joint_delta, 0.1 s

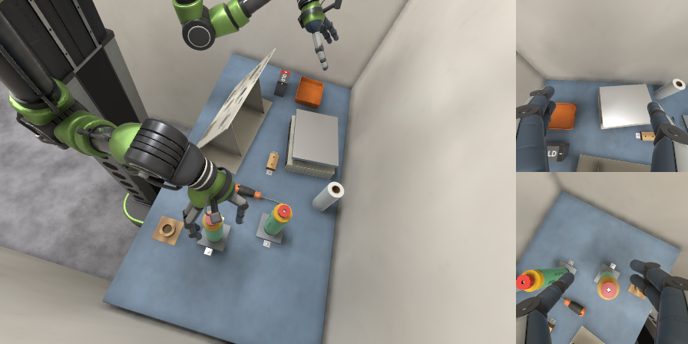R joints 13 -17 139 15 -79 128, 423 -306 285, 22 -33 -92, -83 -56 0, 79, tips 0 -49 145, 12 47 146, -12 48 147. L joints 26 6 122 57 -101 70, 568 309 361, 70 -2 -71, -3 -100 -1, 126, tips 0 75 145, 12 -74 147, -12 -74 147. Torso joints 789. Base. Camera 477 -429 815, -1 47 -88, 95 27 13

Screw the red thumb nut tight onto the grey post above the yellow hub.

R493494503487517493501t500500500i500500500m500500500 L500500499500500500500 B500500500
